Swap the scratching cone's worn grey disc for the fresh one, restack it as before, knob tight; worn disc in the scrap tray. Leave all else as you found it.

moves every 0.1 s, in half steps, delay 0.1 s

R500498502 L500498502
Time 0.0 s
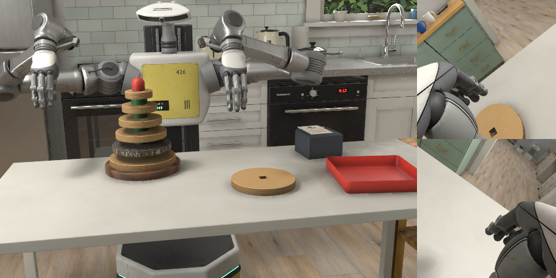C515 R384562600500600500509500400104t509490633i525612635m507613635r489613631e319558669 L515563583500600500491500600104t509510633i525388635m506387635r489387631e584547651

E509500
E531501
E562502
R503498504 E595503
E623504
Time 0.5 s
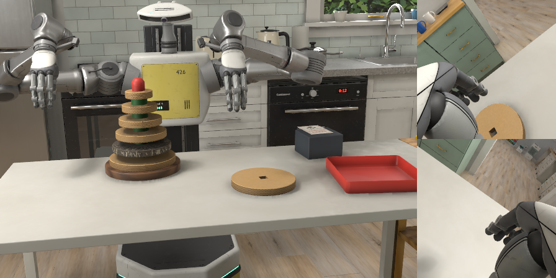C515 R384562600500600500509500400104t509490633i525612635m507613635r489613631e319558669 L515563583500600500491500600104t509510633i525388635m506387635r489387631e583547651

E641504
E646504
E639504
E620504
E590503
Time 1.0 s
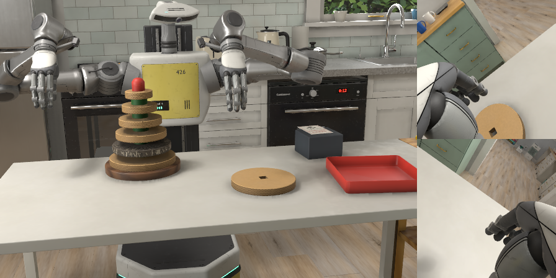C515 R384562600500600500509500400104t509490633i525612635m507613635r489613631e319558669 L515563583500600500491500600104t509510633i525388635m506387635r489387631e583547651

E554502
hold
hold
hold
hold
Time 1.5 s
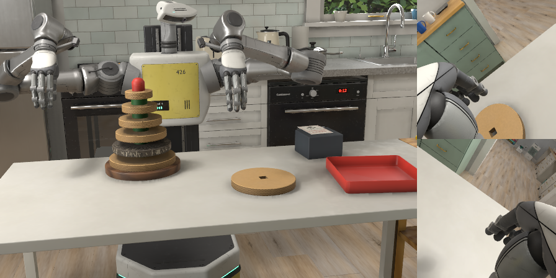C515 R384562600500600500509500400104t509490633i525612635m507613635r489613631e319558669 L515563583500600500491500600104t509510633i525388635m506387635r489387631e583547651

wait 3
Lr500502500
Lr499521500
Li501500500r499555485
Lr500562458
Lr501543444
Lr502515458
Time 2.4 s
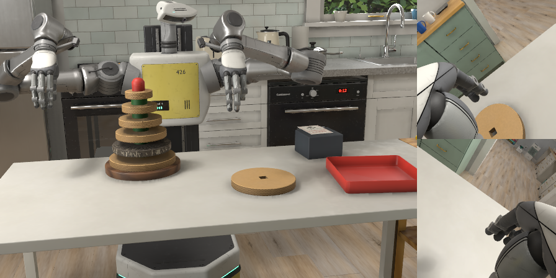C515 R384562600500600500509500400104t509490633i525612635m507613635r489613631e319558669 L515563583500600500491500600104t509510633i526388635m506387635r488455591e583547651

hold
Lr500500494
hold
Ri499500500m500493500r500499500
Ri496500500m499472494r499479500
Ri493500500m499446474r499445485
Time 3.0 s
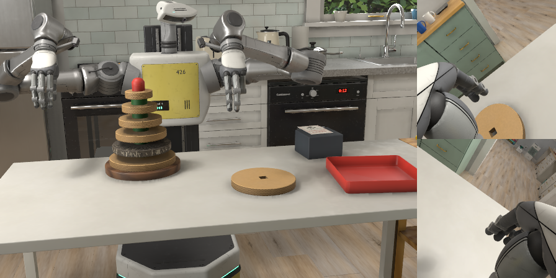C515 R384562600500600500509500400104t509490633i524612635m506608635r489612631e319558669 L515563583500600500491500600104t509510633i526388635m506387635r489457571e583547651

Ri493500499m500446451r500437458
Rr501457444
Ri498502499r502485458
hold
Rm500499494r501500494
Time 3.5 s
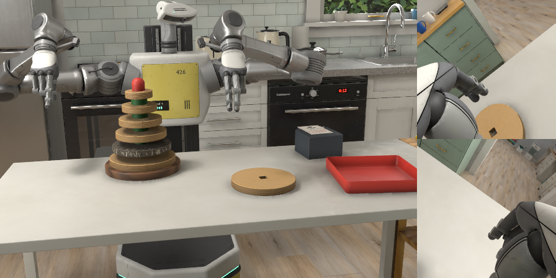C515 R384562600500600500509500400072t509490633i517609635m506548586r489543575e319558669 L515563583500600500491500600104t509510633i526388635m506387635r489457571e583547651

B500501499
B501510489
B502525473
B504539458
B505545451
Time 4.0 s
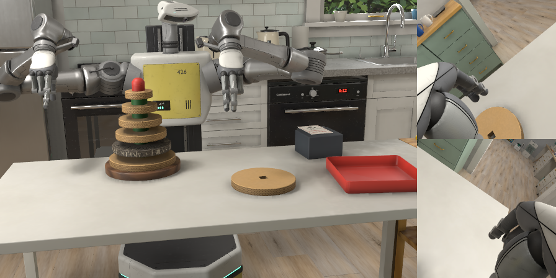C515 R382562604501600501504501400072t509490633i516609635m506547581r490543571e324558679 L512563580501600500496500600104t509510633i526388635m506387635r489457571e586548643

L507500502 B505542454
B504531466
B502515483
hold
hold
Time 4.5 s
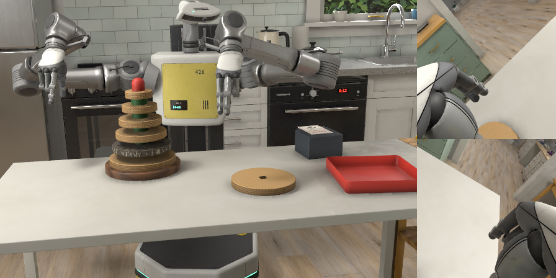C515 R384561613500600500492500400072t509490633i516609635m506547581r490543571e332558693 L511563574500600500508500600104t509510633i526388635m506387635r489457571e589548630

hold
hold
hold
hold
hold
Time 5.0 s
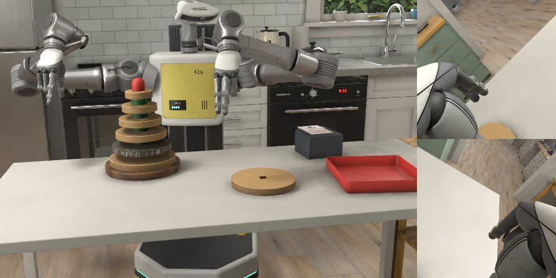C515 R383562613500600500492500400072t509490633i516609635m506547581r490543571e332558693 L510563574500600500508500600104t509510633i526388635m506387635r489457571e589548630

E499500
E486496
E461489
E427481
E395473
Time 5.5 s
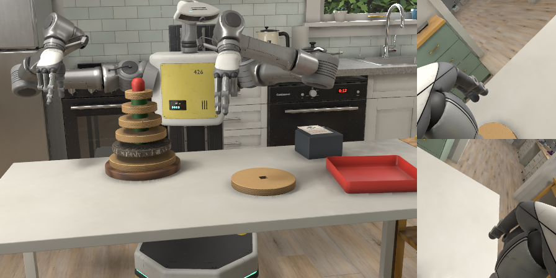C515 R383562614500600500492500400072t509490633i516609635m506547581r490543571e332558693 L510563574500600500508500600104t509510633i526388635m506387635r489457571e589548630

E371467
E358463
E357463
E369466
E394472
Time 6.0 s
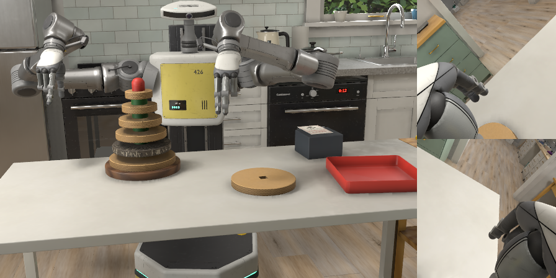C515 R383562614500600500492500400072t509490633i516609635m506547581r490543571e332558693 L510563574500600500508500600104t509510633i526388635m506387635r489457571e589548630

E428481
hold
hold
hold
hold
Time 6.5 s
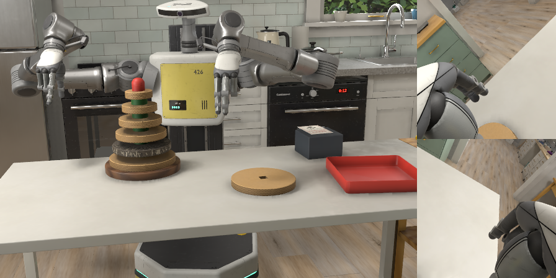C515 R383562614500600500492500400072t509490633i516609635m506547581r490543571e332558693 L510563574500600500508500600104t509510633i526388635m506387635r489457571e589548630

hold
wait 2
R518510490502494493500t501505501i500498501 L488484515502516499500t501495501i500504501m500503500
R536526477504488486500t502509501i500494500 L471466527504536499500t501491501i500508501m500507500
R552542462505482477500t502511500i500491500 L455450539506554498500t502489500i500510500m500510500
R564552452505476471500t501505500i500494500 L443438550508568497500t502490500i500510500m500511500
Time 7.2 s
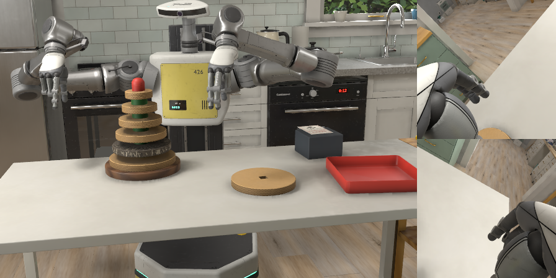C515 R390567609510599503500503400059t510499634i517602636m506547581r490543571e334564687 L504557579502600503531497595090t510501634i526396636m506394635r489457571e587545629

R570558447504474469500t500510501i500491501m501500498r500501499 L437432556508576497500t502491500i500509500m500511500
R572560447506474468500t500501500i499499500m501500500r500501500 L435430557508578497500t502491500i500510500m500511500
R574558446505474466500t500502500i500499500 L435432557507576495500t501495500i500510500m500510500
R576558445505474466500t500514500i501487500m500500498r500500498 L433436556506576494500t501496500i500503500m500505500
R574560446503476467500t501528498i502472498m500500496r500500497 L424452548504578492500t501496500i500503500m500504500
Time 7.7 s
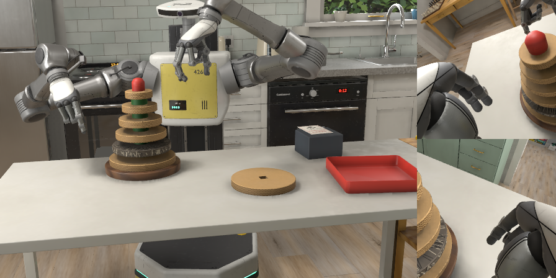C515 R410583594537592515526506404048t511507634i517594636m507547580r490544571e343582674 L486540594510599505585489551064t512490634i526410636m506410635r489457571e573535625

R571558449504476469500t500498499i500503499m500500501r500499501 L414472539504578492500
R559548458503480473500t498487499 L404496530504576492500t500494500i500504500m500504500
R546534469502486480500 L398510523502576493500t500499500i500501500m500501500
R526518484500494489500 L395516522497576492500
R509504497499498496500 L400516523497572492500e387478504
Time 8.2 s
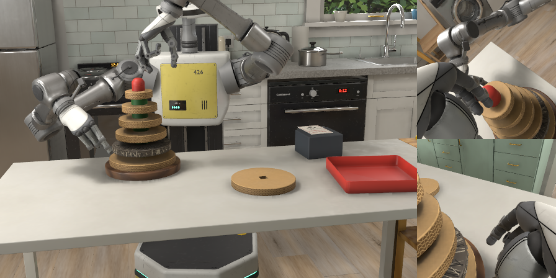C515 R425594585551582526542502409051t511505634i516597635m507547581r490543572e354594665 L460539600519598496597481482057t513486634i526413636m506413635r489457571e543532619

L420514520498560494500e406474510
L443510514497544497500e432486511
L472506506498524501500e457498505
L494500502
hold
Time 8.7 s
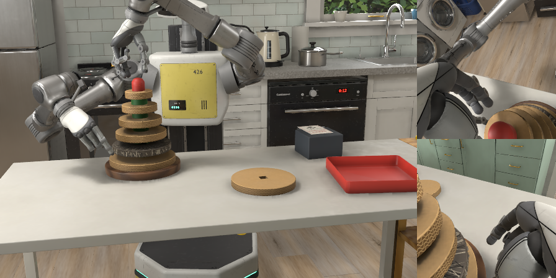C515 R425594584552582525542502409052t511504634i516597635m507547581r490543572e354594665 L447541603519597488584478451058t513486634i526412636m506413635r489457571e527528621

L503498503498500501500
hold
hold
hold
R503496503 L505498502
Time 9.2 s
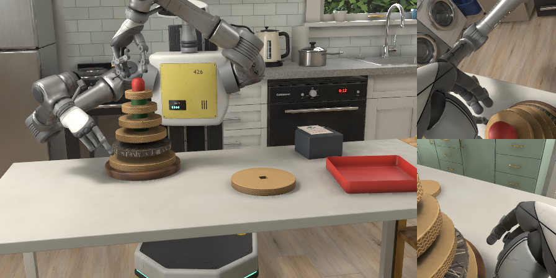C515 R425594585552582525542502409052t511504634i516597635m507547581r490543572e354594665 L447541603519597487584477451058t513486634i526412636m506413635r489457571e527528621

L506496504
hold
R501496502
L503498501
hold
R505502502 L504504501t500497500i500504500m500504500
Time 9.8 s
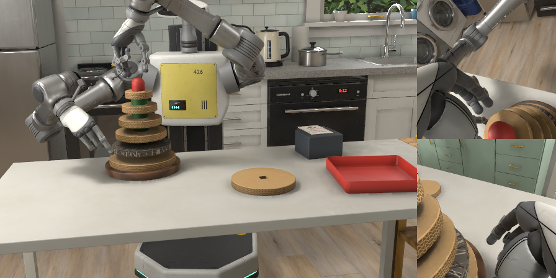C515 R425594585552582525542502409052t511504634i516597635m507547581r490543572e354594665 L447541603519597487584477451058t513486634i526412636m506413635r489457571e528528621

R512508504 L504512501t501495500i500505500m500505500
R519518506 L506520500i500505500m500505500
R524526507 L508528499t500499500i500501500m500501500
R524528507 L508530499t500494499i500504499m500503499r500500499
R522524507 L506524500t500500501i500501500m500501500r501500500
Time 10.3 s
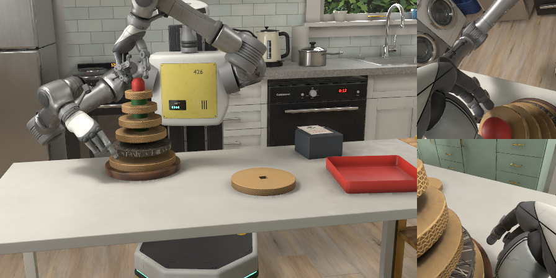C515 R429599586552582525542502409052t511504634i516597635m507547581r490543572e355598666 L448547602519597487584477451047t513481634i526418636m506418635r489457571e530533620

R513518506 L504514501t500498500i500502500m500501500
R506512504 L503506501t500501500i500499500m500499500r500500501
R503506503
R503504501
R503504501
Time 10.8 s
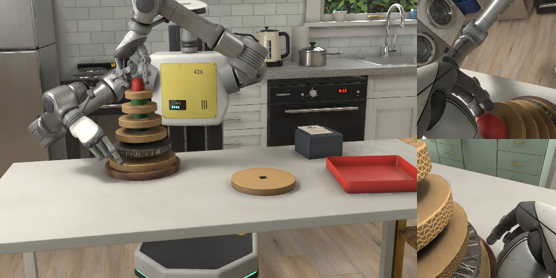C515 R430602586551582525542502409052t511504634i516597635m507547581r490543572e356599666 L448549602519597487584477451046t514480634i526418635m506418635r489457572e531534619

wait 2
Lt500497500i500503500m500503500
Lt501494500i500507500m500506500
Rt500501501 L503498501502498499500t501491500i500510500m500509500
Lt501496500i500505500m500504500
L501498502500498500500t500502500i500504500
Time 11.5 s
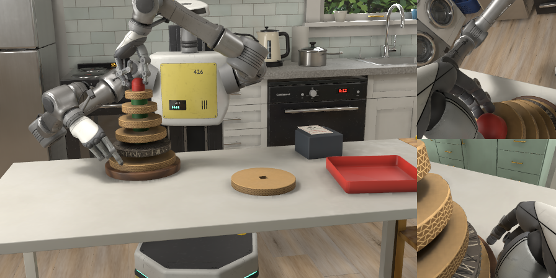C515 R430602586551582526542502409052t511504634i516597635m507547581r490543572e356599666 L448549602519597488585478452034t514475634i526426635m506425635r489457572e530534619

Lt501488497i499505498m500505498r500500498
L503500501500496500500t503472492i498511497m500512496r500500497
L503498501500490500500t503467490i498513496m500514495r500500497
L501498502501476502500t502475493i499510497m500511496r500500497
L500498500498460501500t502472491i498512496m499513495r500500497
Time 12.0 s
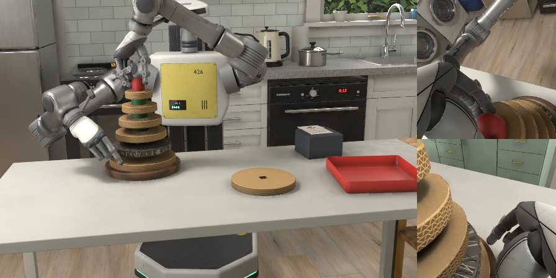C515 R430602586551582526542502409052t511504634i516597635m507547581r490543572e356599666 L448549602520597489587477457031t515473634i526428635m507426635r489457569e532534619

L500498500498440501500t503470490i498513496m499514495r500500497
L499498498500420500500t503467488i497516495m499517494r500499497
Rt500500499 L499498496501402502500t503468489i498516496m500516494r500499497
L501498496498392501500t503469490i498515496m500516495r500499497
L502498495498388501500t503470490i498513496m500514495r500499497e519462510
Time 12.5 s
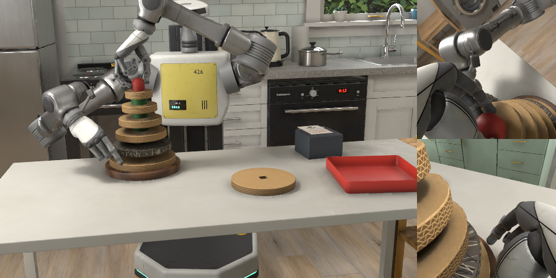C515 R430602586551582526542502409051t511504634i516597635m507547581r490543572e356599666 L448549602523597505594477523030t515473634i526429635m506426635r489456564e539530620

L505498496500386500500t502473492i497512497
L505498496500384500500t502476493i498510497m500512496r500499498
L508498497500386500500t501479494m500511496r500498499
L508498497498386501500t501480495i498509498e474432528
Rt500500501 L508498499497386499500t501481496m499510497e465404546
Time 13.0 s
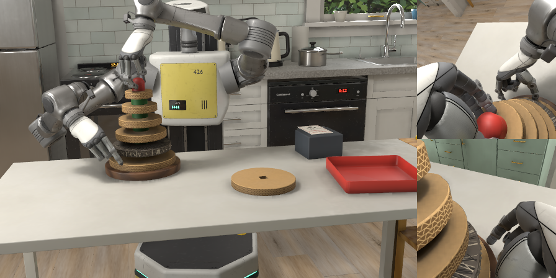C515 R430602586551582526541502409052t511504633i516597635m507547581r490543572e356599666 L448549601507597522526477594030t515473634i527428635m507426635r489454560e537516625

L509498501499386498500t501480495e454398557
L509498501500386500500t501480495e441408561
L510498503499386498500t501481495e430420565
L510500505499386498500t501481495e420434567
L509500507499386498500t501481495e408440575
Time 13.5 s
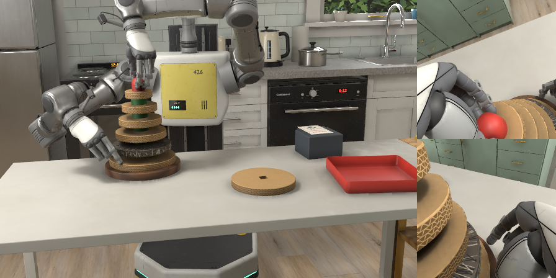C515 R430602586551582526542502409051t511504634i516597635m507547581r490543572e356599666 L448549601485597517431477568031t515474634i526428636m506426635r489453560e521492641

L509498507499394498500t501481495i498508498e411462566
L506496506499434498500t501481495m500508497e442488535
L504498505t501481495
L504498505502498499500t501481495
L504498505t502480495
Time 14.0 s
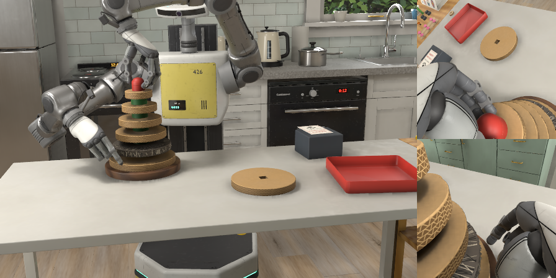C515 R430602586551582526542503409052t511504634i516597635m507547581r490543572e356599666 L449549601478597505404478516031t514475634i526429636m506427635r489453560e510487650

L503498503500500500500t502479495m500509497
Rt500501499 Lt502479495
Lt502480495
Lt502480495
Lt501483496i499507498m500508497
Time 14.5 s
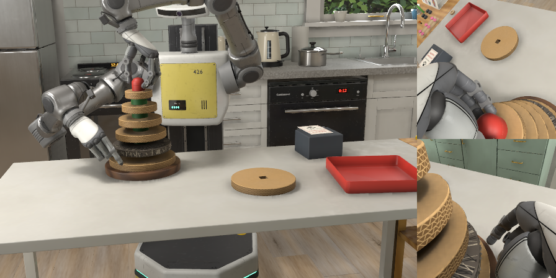C515 R430602586551582526542502409051t511504633i516597635m507547581r490543572e356599666 L449549601478597504404478515031t514474634i526428636m506426635r489453560e510487650

Lt500493499i500503499m500503499
L504498505502504499500t500501500i500499500m500499500
Rt500500501 L504498505502512499500
L501500504502520499500i499499500m500499500
L499500503501542502500t500499500i500499500m500499500
L498500501501566502500t500501500i500498500m500497500
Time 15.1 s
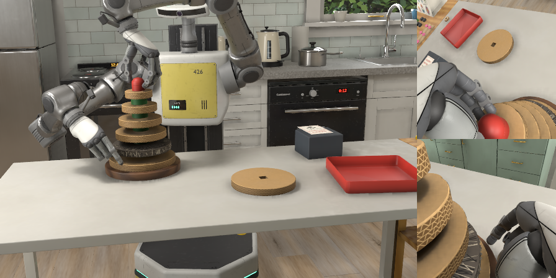C515 R430602586551582526542502409052t511504634i516597635m507547581r490543572e356599666 L449549601479597508408478531036t514477634i526426636m506425635r489453560e512486649

L499500498500590500500t499505500i500493500m500494500r500501502e549500483
L497500499500608500500i500492500m500494500r500502506
L496500501501618502500t500503500r500503507e574512470
L496498501501620502500t500499500i500498500r500502507
L496498501501620502500t500499500r500501505
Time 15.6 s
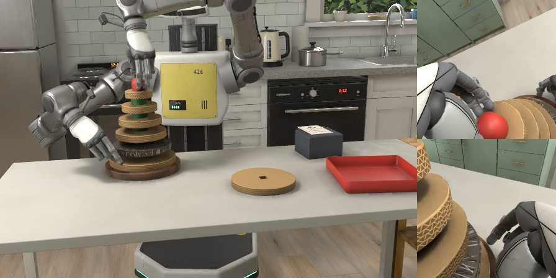C515 R430602586551582526542502409052t511504634i516597635m507547581r490543572e356599666 L448549601496597522474477594047t513481634i526418636m506418636r489456568e529488643

Rt500501500 L495500504501618502500e568542459
L495500504501618504500
L498498505501620504500r500500501e549556459
L500498506501620504500
L500498506501620502500
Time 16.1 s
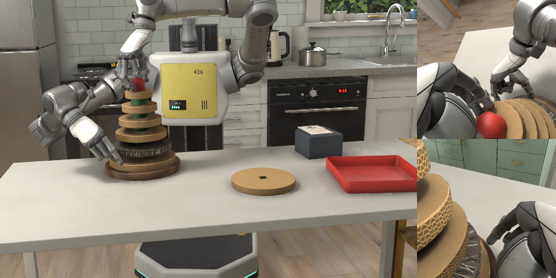C515 R430602586551582526542502409052t511504634i516597635m507547581r490543572e356599666 L448549602518597514573477565046t513480634i526418636m506418636r489456571e544501633

L500500506503618501500
L500500506503618501500e478566463
L503500508503620501500
L505500509503620501500
L505500507503620501500e433544484
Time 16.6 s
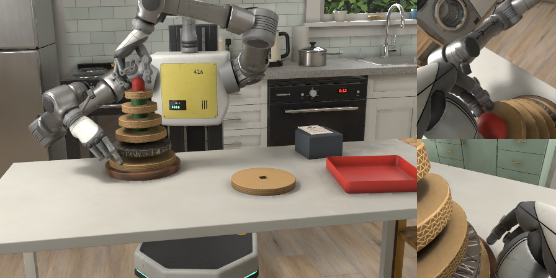C515 R430602586551582526542502409052t511504634i516597635m507547581r490543572e356599666 L448549602521597490590477464046t513480634i526418636m506418636r489456571e538517624

Rt500501500 L504500505502616499500e423530493
L504500505502580499500
L502500506504534499500
L503498503
hold
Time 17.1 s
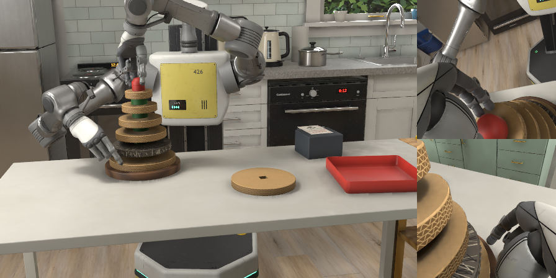C515 R430602586551582526542502409052t511504634i516597635m507547581r490543572e356599666 L449549602512598482555478420046t513480634i526418636m506418636r489456571e528521623

Lt500498500i500502500m500501500
Lt501495500i500506500m500505500
Lt501495500i500506500
L503500501498498501500t501495500i500506500m500505500
Lt500500499i500505500m500505500
